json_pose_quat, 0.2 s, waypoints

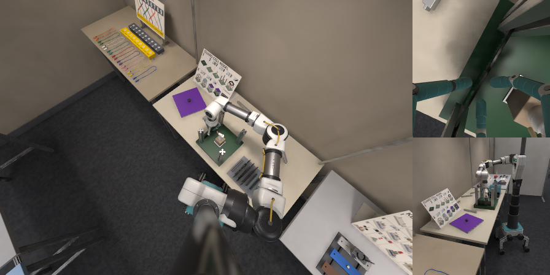R 459 174 966, 1 1 -100, -41 -91 -1, 29, tips 0 -21 199, 18 10 199, -18 10 199. Base. Head 24 69. Camera 29 20 1995, 33 15 -93, 40 -92 0
{"arm": {"position": [0.459, 0.174, 0.966], "rotation": [0.007, -0.978, 0.209, -0.002], "gripper": 0.029, "thumb": [0.000, -0.021, 0.199], "index": [0.018, 0.010, 0.199], "middle": [-0.018, 0.010, 0.199]}, "base": [0.000, 0.000, 0.000], "head": [0.415, 1.200]}

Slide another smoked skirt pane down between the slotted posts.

{"arm": {"position": [0.460, 0.174, 1.008], "rotation": [0.004, -0.978, 0.210, -0.006], "gripper": 0.046, "thumb": [0.000, -0.030, 0.199], "index": [0.025, 0.015, 0.199], "middle": [-0.026, 0.015, 0.199]}, "base": [0.001, 0.000, 0.000]}
